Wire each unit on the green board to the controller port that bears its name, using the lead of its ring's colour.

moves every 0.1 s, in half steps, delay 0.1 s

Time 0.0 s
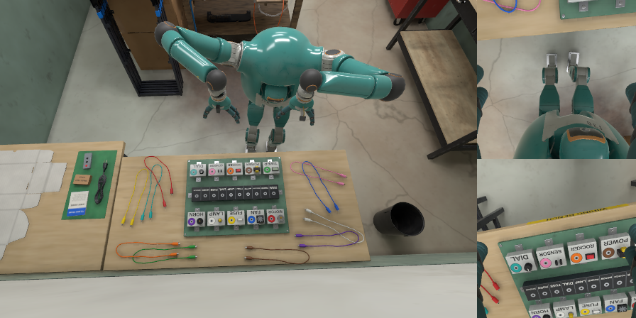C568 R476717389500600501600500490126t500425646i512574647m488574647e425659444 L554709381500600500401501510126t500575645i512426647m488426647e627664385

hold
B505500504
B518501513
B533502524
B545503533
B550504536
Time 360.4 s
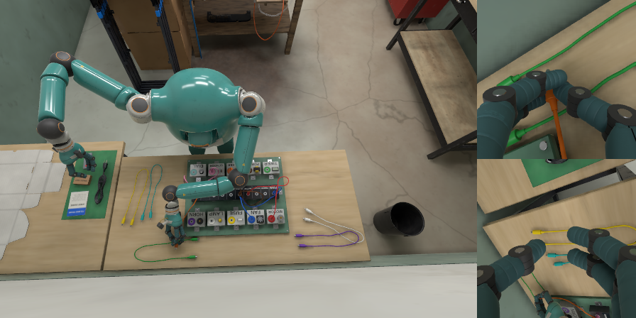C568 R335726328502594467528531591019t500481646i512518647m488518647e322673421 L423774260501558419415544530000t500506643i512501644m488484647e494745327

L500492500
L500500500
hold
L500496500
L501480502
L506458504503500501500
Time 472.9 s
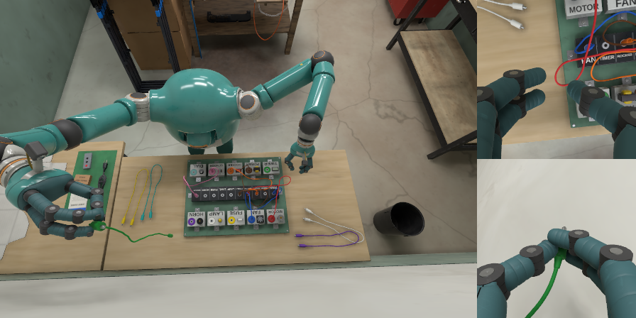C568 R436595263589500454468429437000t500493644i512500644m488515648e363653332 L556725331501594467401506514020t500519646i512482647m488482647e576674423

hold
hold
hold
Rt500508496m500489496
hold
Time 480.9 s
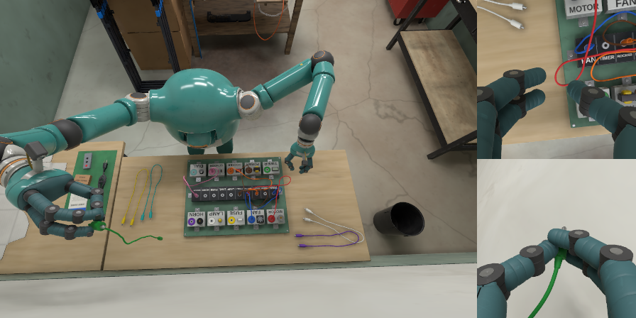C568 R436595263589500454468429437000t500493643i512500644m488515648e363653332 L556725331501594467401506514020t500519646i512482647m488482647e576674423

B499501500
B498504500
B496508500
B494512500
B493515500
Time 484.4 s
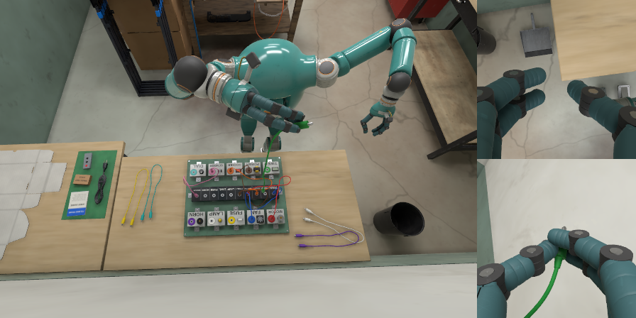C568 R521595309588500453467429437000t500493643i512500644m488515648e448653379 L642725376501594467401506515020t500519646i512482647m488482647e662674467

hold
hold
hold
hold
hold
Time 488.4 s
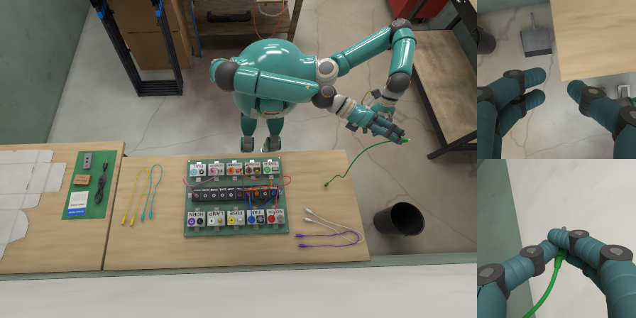C568 R606649328584512447477419446000t500493643i512500644m488515648e487644380 L641725376501594467401506515020t500519646i512482647m488482647e662673467

R425610527478514562500t500511494i500494497m500487495e456500495
R416606528483510563500t500514493i500493496m500485494e457500497
R412606527486506566500t500515491i500491495m500483493e463504495
R408604528488504567500t500517490i500490494m500481492e469500502
R409600530488502567500t500518489i500489494m500479491e477502499
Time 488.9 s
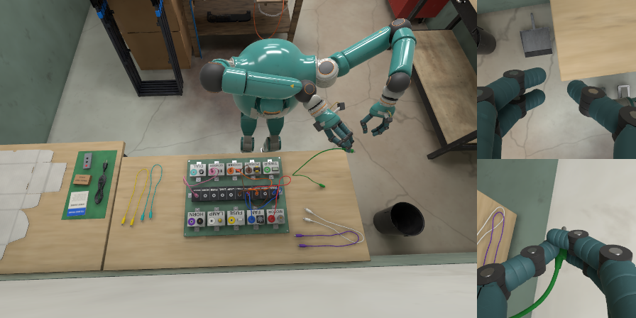C568 R583679335561544434525410463000t500494643i512499644m488515648e475645379 L641725376501594467401506515020t500519646i512482647m488482647e662674467

R409600530493498568500i500489494e483502499
R409600530497496568500e492494507
R408600528499494568500t500517490e501490510
R410602528503492566500e506506494
R412604527507492567500e511522477
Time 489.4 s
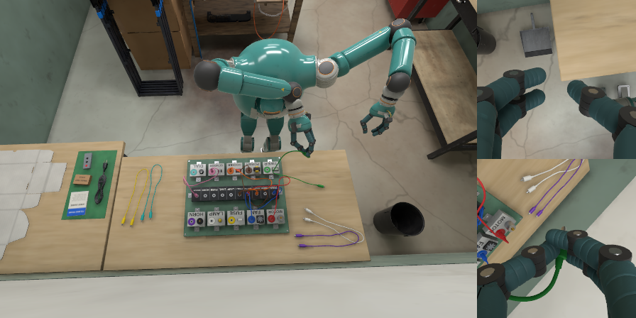C568 R557707343527568432575441471000t500495642i512499643m488515648e470644380 L642724376501594467401506515020t500519646i512482647m488482647e662674467

R416608526511490566500e522524476
R425612523514488563500e535524478
R433618520518486561500e553532474
R446618516519488559500t500514492i500492496m500481492
R462606513521488550500t500512494i500494497m500483493
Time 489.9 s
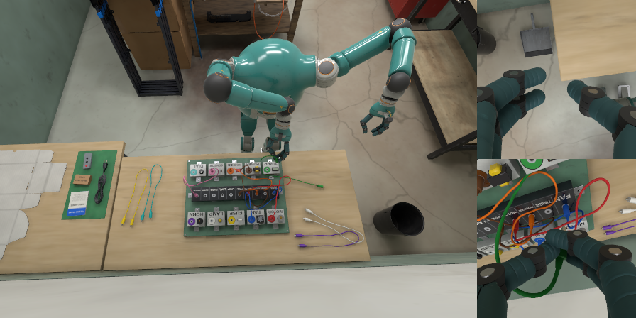C568 R535739349488581442598499478000t500495642i512499643m488515648e478651374 L641724376501594467401506515020t500519646i512482647m488482647e662674467

R477592508515492533500t500510495i500495498m500484494
R491570503507496515500t500506498i500498500m500488496
R498554501504498505500i500498499
R498544501e518524490
R501530502
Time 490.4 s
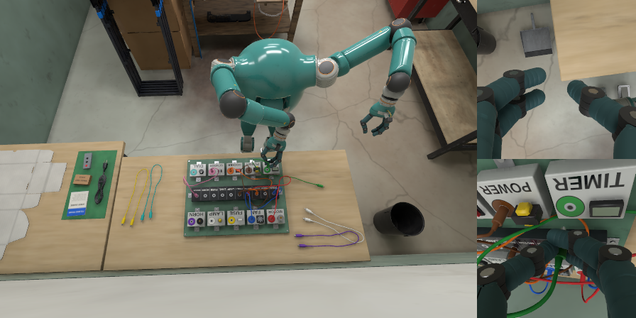C568 R530760351473582449596522485000t500493643i512500644m488515648e490664367 L641724376501594467401506515020t500519646i512482647m488482647e662673467

hold
hold
hold
R500500500497500499500
R500508500492500496500
R503514501488500496500
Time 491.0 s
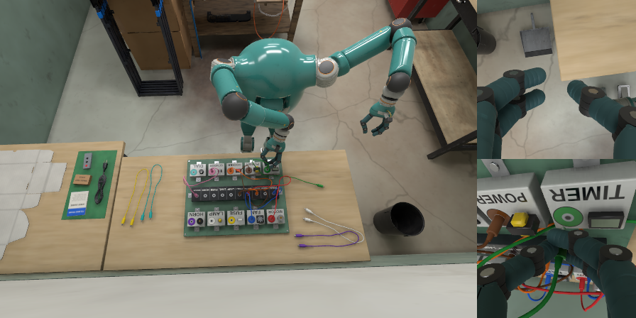C568 R530763351474582449597521485000t500493643i512500644m488515648e492666366 L641725376501594467401506515020t500519646i512482647m488482647e662673467

R503518501491500497500
R501518502
R500516500
R500512500
hold
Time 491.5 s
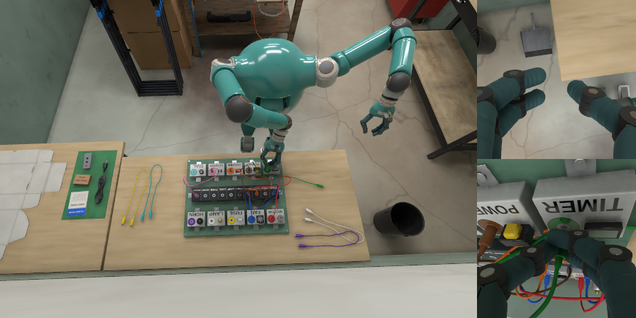C568 R530767351476579444597518483000t500493643i512500644m488515648e495669365 L642725376501594467401506515020t500519646i512482647m488482647e662673467

Rt500509496i500496498m500487495
Rt500511494i500494497m500485494
Rt500513493i500493496m500483493
R498504501500500500500t500517490i500489494m500479491
R498506501499500498500t500524484i500483490m500473487
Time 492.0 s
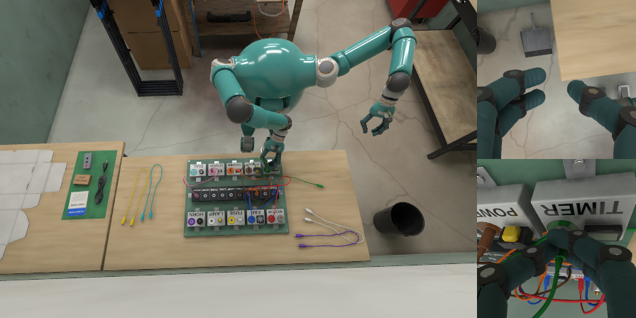C568 R530767351476579443597518483000t500494643i512500644m488515648e495669365 L642725376501594467401506515020t500519646i512482647m488482647e662673467

R499510503499500498500t500526483i500482489m500471486
R499512503m500470485
R498514501500500500500
R498518501t500524484
R496520501
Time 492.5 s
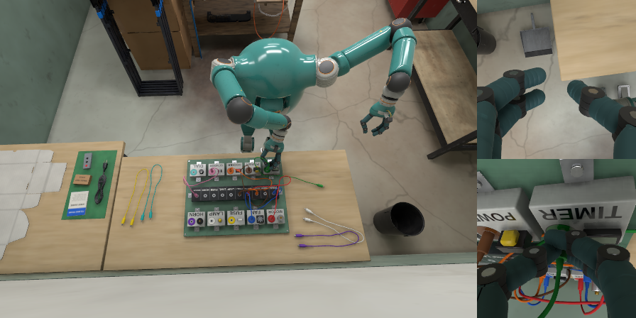C568 R530769351477578442597516483000t500496642i512497643m488515648e496670365 L642725376501594467401506515020t500519646i512482647m488482647e662673467

hold
R496512501
hold
hold
R496506501
R496502501t500518490i500487493m500477490
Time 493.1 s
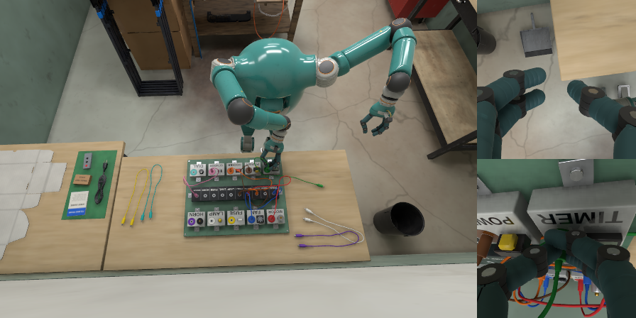C568 R530770351477578442597516483000t500496641i512497643m488514648e496671365 L642725376501594467401506515020t500519646i512482647m488482647e662673467

R498502501t500506497i500496498m500492497
Rt500499500i500501500m500501500
Rt500498500i500502500m500502500
Rt500497499i500502499m500503499
Rt500497500i500503500m500504500
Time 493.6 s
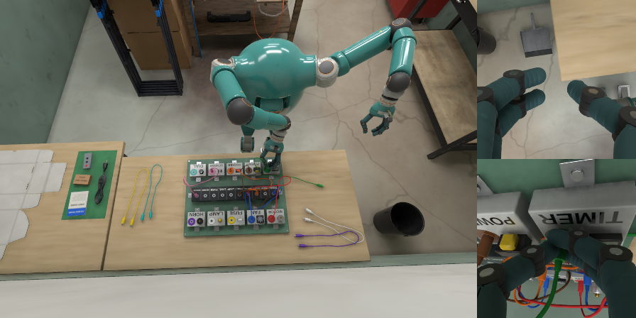C568 R530770351477578442597516483000t500494642i512500644m488516648e496671365 L642725376501594467401506515020t500519646i512482647m488482647e662673467

R498500501t500492502i500514502m500505499
Rt500491503i500515503m500502499
Rt500492503i500513502m500499499
Rt500495502i500512503
Rt500497501i500511503m500498500
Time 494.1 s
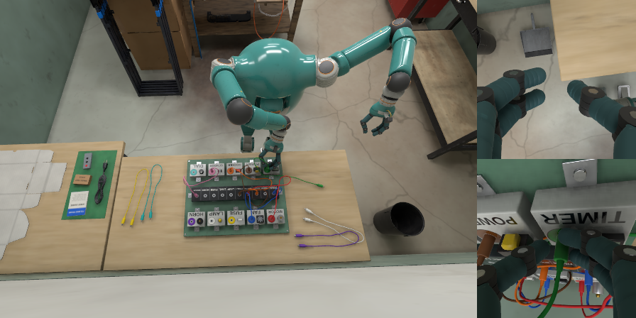C568 R530770352476578443597517483013t500484645i512510644m488519647e495671365 L641724376501594467401506515020t500519646i512482647m488482647e662673467

Ri500512503
Rt500498500i500513503
Ri500513503
Ri500513503m500498499
R502502499i500513504
R503488503
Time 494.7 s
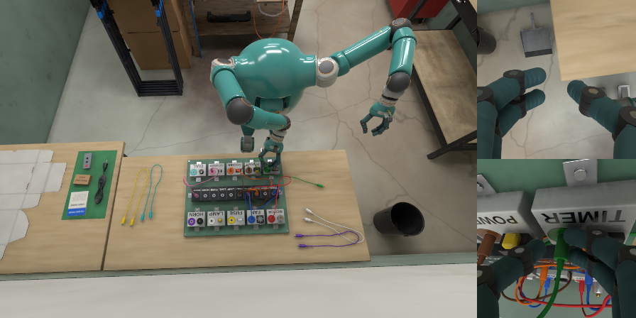C568 R530769352476578443597517483018t500481645i512515645m488519647e495671365 L641725376501594467401506515020t500519646i512482647m488482647e662673467

R505470509i500512504e499474511
R506448513i500504502e496458520
R508434518i500495499
R508428518i500492498
R508432516i500492498m500501500
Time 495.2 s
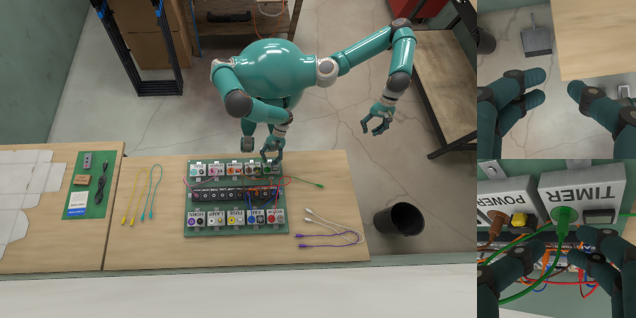C568 R531759354477579443597516483023t500481645i512525649m488517646e494663368 L642724376501594467401506515020t500519646i512482647m488482647e662673467

R506444511
R502460506
R501480502
R500494500
hold
